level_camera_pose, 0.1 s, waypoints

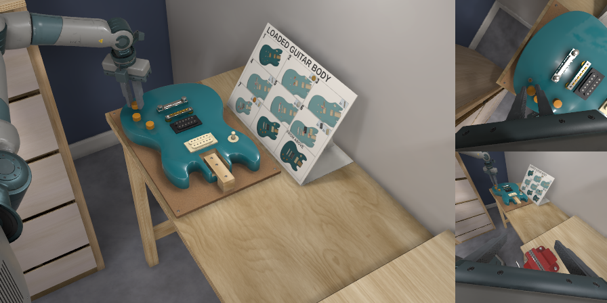R 46 732 373, 11 67 73, 99 3 -17, 128. L -291 1009 1253, 3 100 9, 96 0 -29, 23. Base. Camera 1101, -1 70 72, 100 1 0
R511683343511567573599503483128 L427752563503600509596500471023 B500500500

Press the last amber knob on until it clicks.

R511683343511567574599503483128 L427752563504599510596500471013 B499500500
